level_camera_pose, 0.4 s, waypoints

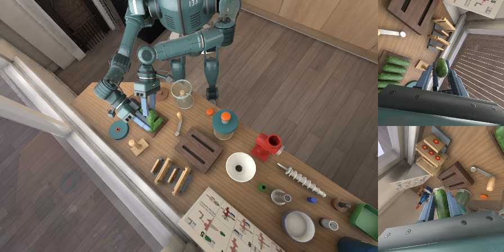R -262 644 252, 59 66 -47, -10 63 77, 29. L -244 599 295, -15 72 -68, -23 -69 -68, 42. Base. Camera 885, -13 93 34, 99 14 0
R434661313559566453490563577029 L439650324485572432477431432042 B500500500

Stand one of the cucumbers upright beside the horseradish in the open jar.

R434661313559566453490563577025 L439651323484572432476431432036
